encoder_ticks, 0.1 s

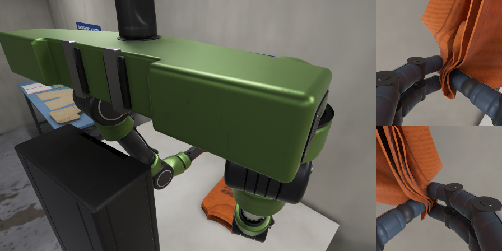R joints -15 19 79 -11 -64 19, 765 -96 323, 97 -4 -25, 25 -1 97, 0, tips 0 -19 142, 12 -4 144, -12 -6 143. L joints -9 17 80 -5 -62 8, 767 133 315, 97 -4 -25, -25 1 -97, 2, tips 0 16 142, 12 -4 146, -12 -2 146. Torso joints 840. Base. Camera -230 -293 1017, 70 51 -50, 59 -81 -1
1875,2263,2949,1923,1317,2266,0,0,-19,142,12,-4,144,-12,-6,143,1941,2245,2959,1992,1340,2140,2,0,16,142,12,-4,146,-12,-2,146,840,0,0,2048

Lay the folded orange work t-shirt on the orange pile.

1867,2226,2972,1921,1311,2277,0,0,-1,135,12,-20,134,-12,-20,135,1938,2208,2983,1995,1335,2144,0,0,-3,133,12,15,135,-12,16,135,840,0,0,2048
